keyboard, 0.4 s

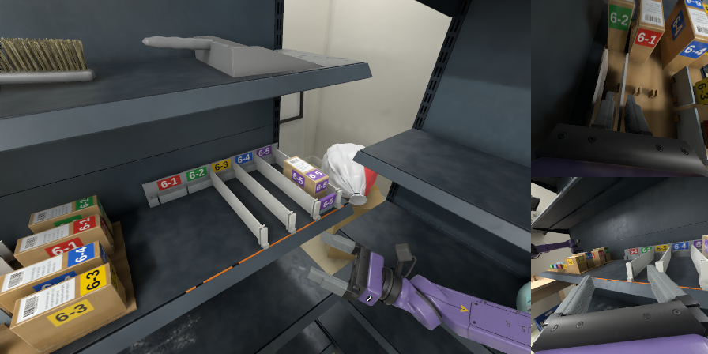R 119 432 334, -90 -15 40, 41 -1 91, 94. L -642 439 283, 60 70 38, 54 0 -84, 23. Base. Head 0 34. Camera 1399, 0 57 82, 100 0 0

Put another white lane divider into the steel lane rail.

L> s1 x23
